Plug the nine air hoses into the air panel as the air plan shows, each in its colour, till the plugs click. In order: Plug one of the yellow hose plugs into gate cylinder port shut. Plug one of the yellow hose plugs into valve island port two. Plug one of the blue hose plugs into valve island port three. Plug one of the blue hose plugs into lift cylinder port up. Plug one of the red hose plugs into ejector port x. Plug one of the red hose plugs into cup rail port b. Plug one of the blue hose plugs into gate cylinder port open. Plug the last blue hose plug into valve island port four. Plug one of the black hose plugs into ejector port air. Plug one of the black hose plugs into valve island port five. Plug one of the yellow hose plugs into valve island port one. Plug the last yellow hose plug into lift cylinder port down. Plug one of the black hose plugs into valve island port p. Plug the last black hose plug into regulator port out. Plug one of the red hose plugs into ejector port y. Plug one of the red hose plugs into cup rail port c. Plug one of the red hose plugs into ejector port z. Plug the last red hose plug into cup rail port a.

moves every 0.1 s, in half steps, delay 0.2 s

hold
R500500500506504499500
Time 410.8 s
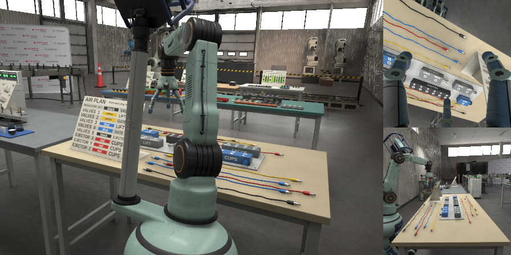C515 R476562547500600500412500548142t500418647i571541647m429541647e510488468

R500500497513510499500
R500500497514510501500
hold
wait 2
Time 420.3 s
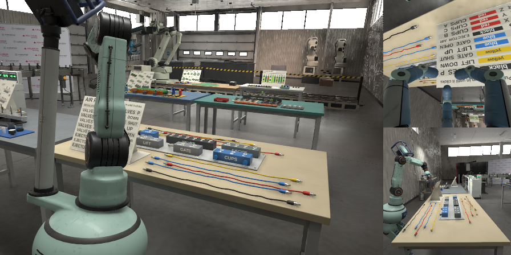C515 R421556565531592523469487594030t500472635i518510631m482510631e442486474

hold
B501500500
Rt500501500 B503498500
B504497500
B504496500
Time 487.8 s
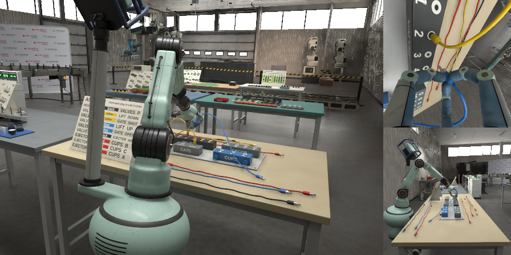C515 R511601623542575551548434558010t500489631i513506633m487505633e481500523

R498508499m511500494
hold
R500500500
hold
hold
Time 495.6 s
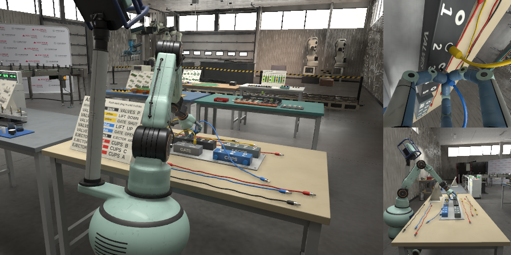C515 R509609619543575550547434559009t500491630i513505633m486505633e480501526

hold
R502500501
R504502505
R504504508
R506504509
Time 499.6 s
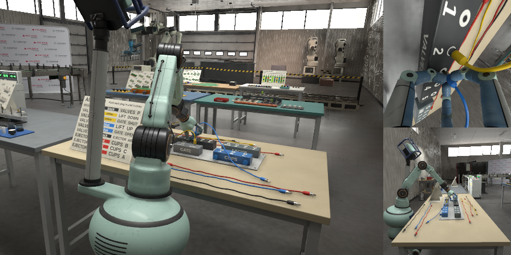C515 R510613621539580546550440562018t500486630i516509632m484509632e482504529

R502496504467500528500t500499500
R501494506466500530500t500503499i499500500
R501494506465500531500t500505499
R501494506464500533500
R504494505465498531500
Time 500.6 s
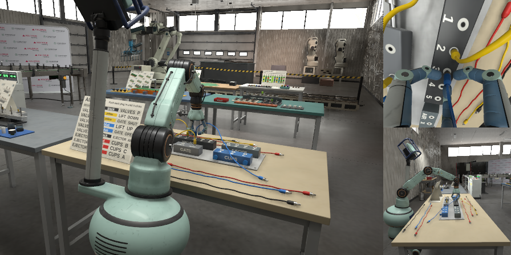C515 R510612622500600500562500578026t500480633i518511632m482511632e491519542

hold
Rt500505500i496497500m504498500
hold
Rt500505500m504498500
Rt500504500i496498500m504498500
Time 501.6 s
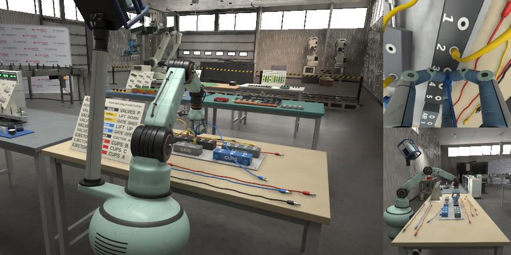C515 R510612621500600500563500578012t500489633i512507633m486508633e491519542

Rt500510492i484491488m516491488
hold
Rt500509494i486492490m514492490
hold
hold
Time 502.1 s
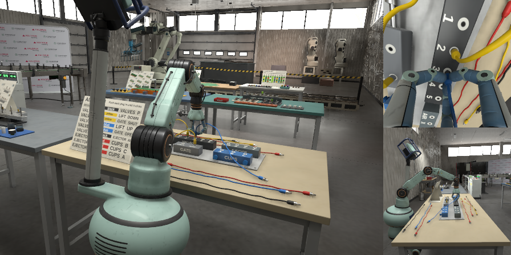C515 R510612621500600500563500578009t500490632i512506632m488506632e491519542

R500502500
R500506500
R500510500
R500516500t500511492i484491488m516492488
R500518500t500512491i482490486m518491486
R500522500t500513490i481489484m519490484
R500526500m519489485
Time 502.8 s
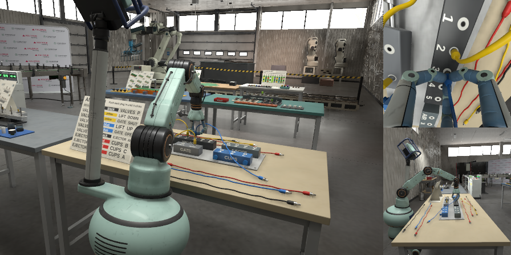C515 R510613622500600501563500578009t500490631i512506632m488507632e491519542

R501528498t500513491
R501528498
R500526500
hold
hold
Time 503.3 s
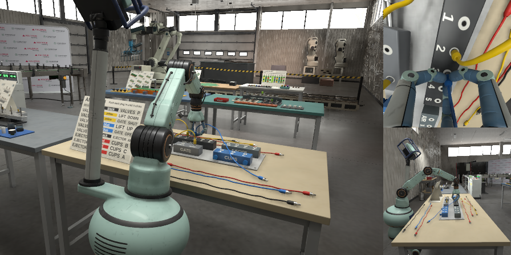C515 R510614621500600501563499578009t500490631i512506632m488507631e491520543

hold
hold
Rt500511492i483491487m517491487
R500512500t500501497i493497494m507497494
Rt500490501i505504500m495503500
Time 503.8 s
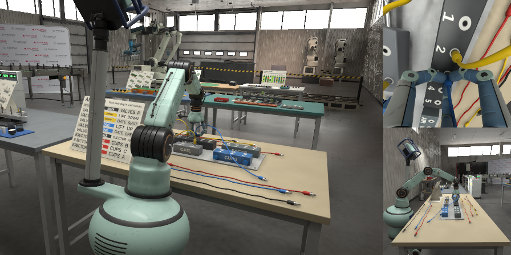C515 R510615621500600501563500578009t500489631i512506632m488506631e491520543

R500510500t500486502i509507501m491506501
R500506500t500485503i511508503m489507503
R500496500t500493501i508505502m493505502
R501480498i503502501m497502501
R500462497t500501500
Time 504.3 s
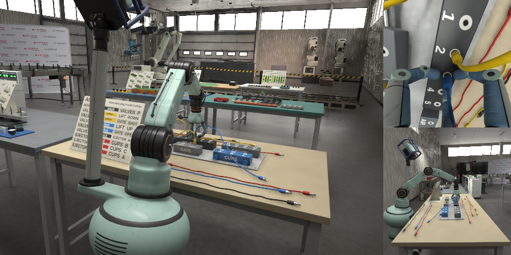C515 R510616621500600500563500578034t500474633i521512633m479512632e491520543

R500440497t500501500i499500500
R500420497m501500500
R500402493
R504388488497496500500
R514386473495486504500
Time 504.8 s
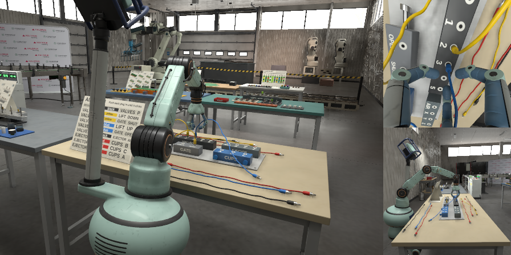C515 R510598620500600500563500578033t500475633i521513633m479512633e490514538

R527396456491476506500
R544418433487470508500
R555444414485468507500
R563470403484466505500
R567490398481462506500
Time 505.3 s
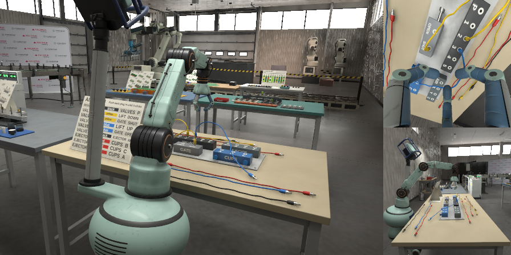C515 R519572606496600492544509589033t500475633i521513633m479512633e492506529

R570498397481460506500
R571502398480458503500
R570502397479458502500
R569502394477456501500
R569502394478456499500
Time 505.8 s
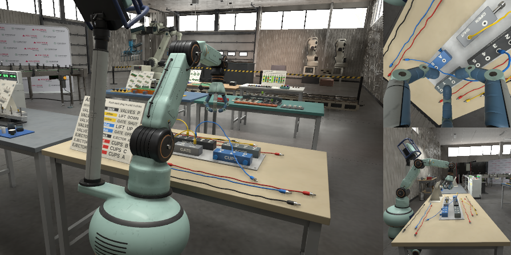C515 R538571578498597475508525596033t500475633i521513633m479512633e496500518

R568502396480456498500
R569504394479456495500
R567510398480458493500
R567524401480460493500
R566540402481460491500
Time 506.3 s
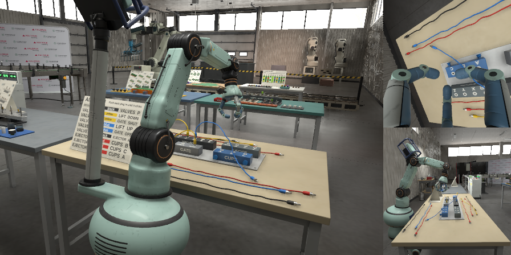C515 R556571549513591461471542586033t500475633i521513633m479512633e495494508

R558564416484464491500
R549584429487466491500
R540602445487468491500
R531614458489472492500
R526616467
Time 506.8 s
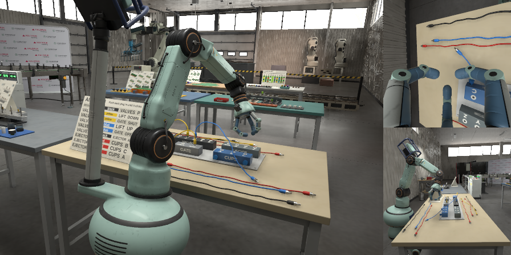C515 R572590527533583456450555566033t500475633i521513633m479512633e496493504

R523614472500494497500
R519602477
R517584480500498500500
R511562485
R507542490
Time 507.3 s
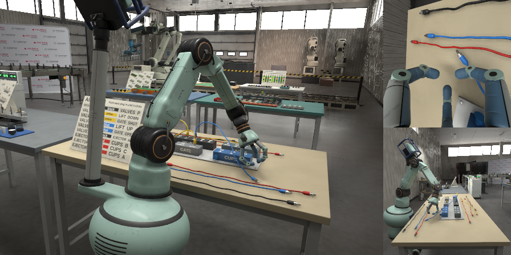C515 R578618520538581456446558561033t500475633i521513633m479512633e508502512

R504524495
hold
hold
hold
hold
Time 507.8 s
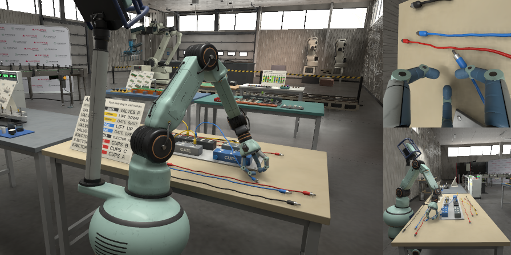C515 R579623519538581456446558561033t500475633i521513633m479512633e511504514

hold
hold
R484496495500518500500
R468494489503536500500
R464494489502540501500
R468494489500534500500
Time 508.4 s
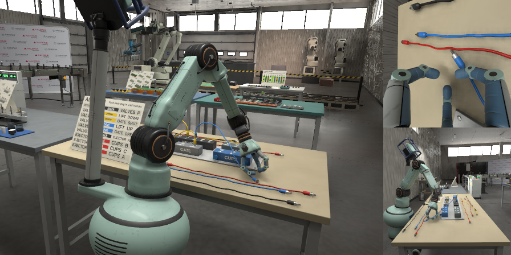C515 R577623518534582454452558566033t500475633i521513633m479512633e511504514

R480498493500520500500
hold
hold
hold
hold
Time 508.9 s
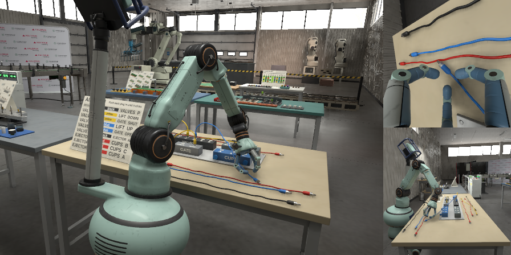C515 R571622516524582448466557575033t500475633i521513633m479512633e511504515

hold
Rt500503500i497498500m503498500
R502502497500502500500t500503498i495497497m505497497
R505504494500504500500t500503500i498498500m502498500
R506504492t500504498i494496497m506497497
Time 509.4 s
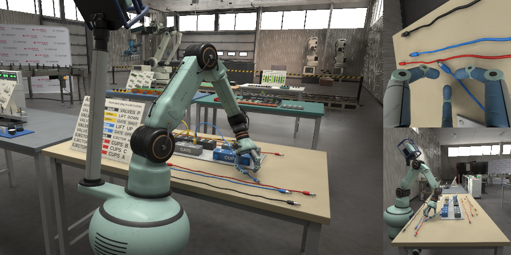C515 R571622516524582448466557575030t500477633i520512633m480512633e511504515

R503504492499502502500t500501501i501500501m499500501
R503506492499504502500m499501501
R505506494500504500500
R505506494500504500500i501501501
R503504492t500499500
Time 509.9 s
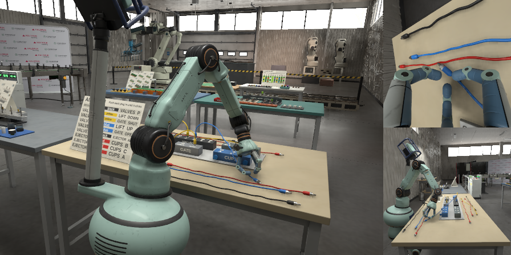C515 R572623514522582447469557576025t500479632i518510632m483510632e513506515

R503504492500502500500
R503506492500504500500
R504506491
R506506492500504500500
R503506492
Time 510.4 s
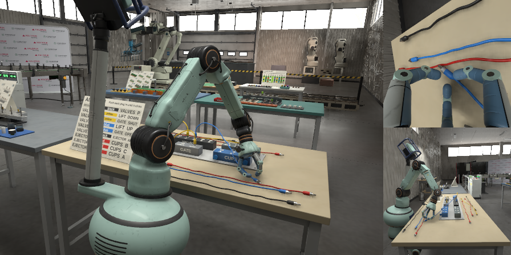C515 R573625512520582446471557577026t500478633i518511633m482511632e515507514

R502506494500502500500
R502506497
R501510498
R501512498
R500512500
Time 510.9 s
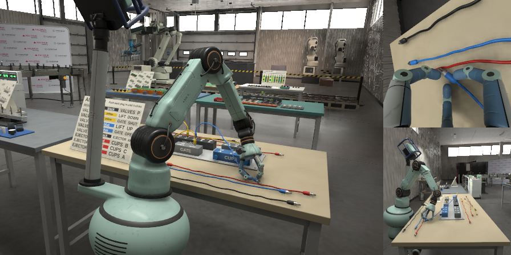C515 R574627510519582446473557577026t500478633i518511633m482511632e516508515

R500510500
R500510500
R500500500
hold
hold
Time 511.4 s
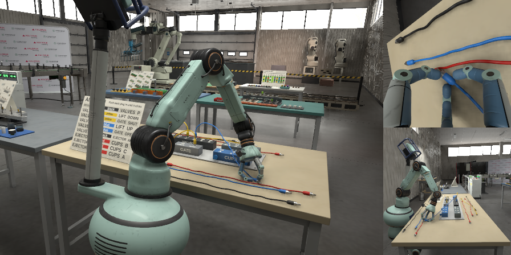C515 R574629510519582446472557577026t500478633i518509632m482509632e517508515

hold
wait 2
Rt500505500i496498500m504498500
R497500498
Rt500505500i496498500m504498500
R498500499t500504500i496498500m504498500
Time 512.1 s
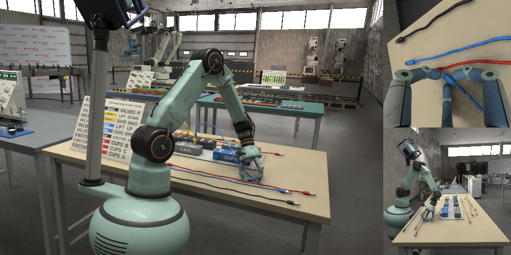C515 R574628510519582446472557577020t500482633i516509633m484509632e517508515

Rt500504500i496498500m504498500
Rt500504500i498499500m500500501
Rt500500499i498499498m502499498
Rt500501498i495497496m505497496
R500502500t500502497i494497495m506496495
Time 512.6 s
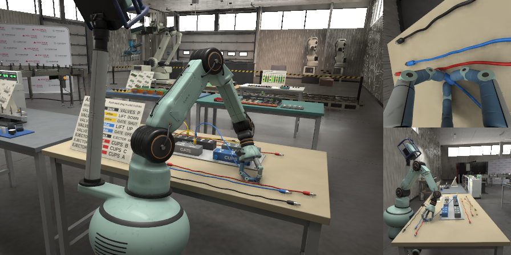C515 R573628510519582446472557577014t500486633i513507633m486508633e517508515

Rt500503498i493497496m507496496
Rt500503499i492498496m508497495
Rm509497495
hold
R499496502i492498495
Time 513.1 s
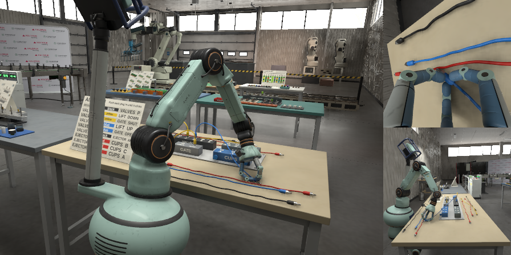C515 R573628510519582446472557577011t500488630i513506632m486507632e517508515

R496486509
R493472520i491498495m509497494
R490454530t500500501
R486440539i491499495m510497494
R482426549
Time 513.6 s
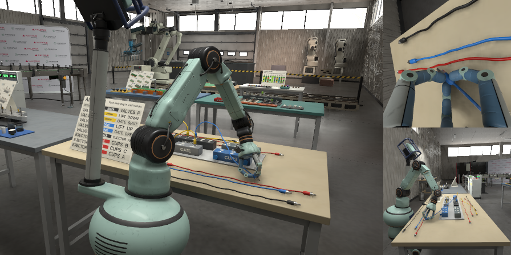C515 R572624513519582446473557577011t500489630i513506632m487507633e515507515

R479416556499502502500m510498494
R479410559503508502500
R481410560508516503500
R482408559515532503500
R482414556521544505500
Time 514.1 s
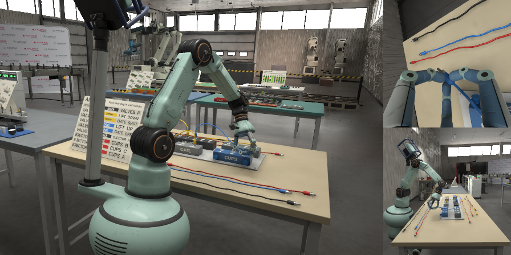C515 R566599529515584447477555580011t500489631i513506632m487506633e504500512

R478420554526550504500t500499501
R474426553529554501500i490499494
R467436553527554500500m510498493
R458446554527554497500
R450458552525554493500
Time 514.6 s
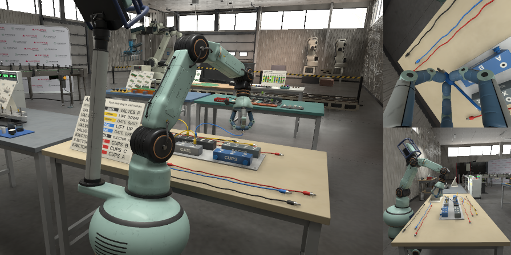C515 R559578545494594467516534593011t500488631i513506632m487506633e501497508

R441466554527554490500
R434476553525554489500i490500494
R427484556523554485500
R421492554521550485500t500499501m511498493
R421498551518544486500
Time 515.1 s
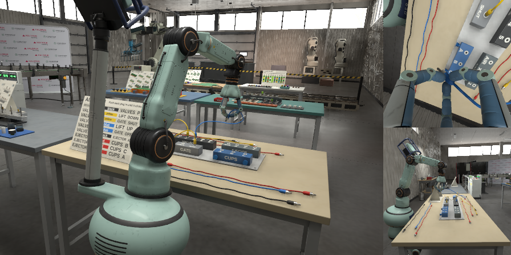C515 R542570560495600493562509578011t500488631i512506632m486507633e490490501

R434500543514534488500
R451500534509524491500
R477500515
R494502505503502500500
hold
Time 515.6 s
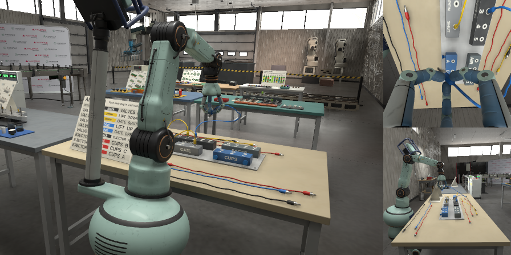C515 R527570571504600503582495558012t500487632i512507632m486507633e483487495

hold
hold
hold
B500502500
B500505500
